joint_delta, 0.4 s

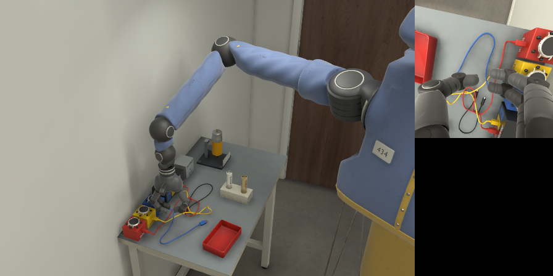R joints 68 90 -92 108 -64 -3 160, 496 -667 89, 3 9 -100, 60 -80 -5, 17, tips 0 -21 158, 15 19 160, -15 18 160. Torso joints 828. Base. Camera 1133 430 1243, -50 -67 -54, -79 61 -2

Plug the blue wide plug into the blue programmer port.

R468473491551491473573501t500500501i500500500m500502500 B500500500
